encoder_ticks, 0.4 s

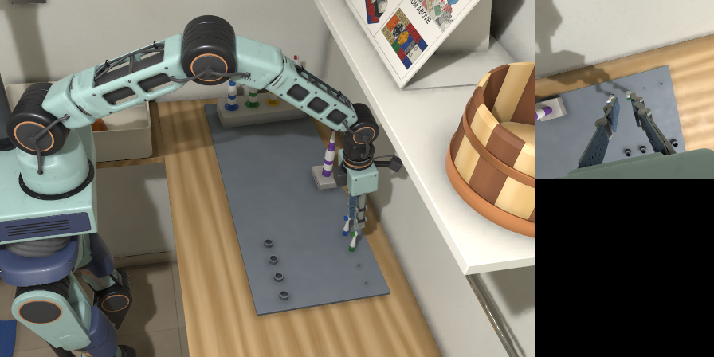R joints 15 56 11 72 -11 44 -3, 681 -97 125, 15 0 -99, 1 -100 1, 26. Torso joints 435. Base. Camera 204 -951 1132, 20 69 -69, 97 -22 6
2220,2683,2171,2866,1922,2553,2014,26,435,0,0,2048

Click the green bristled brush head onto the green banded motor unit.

2224,2708,2167,2849,1919,2542,2008,26,435,0,0,2048
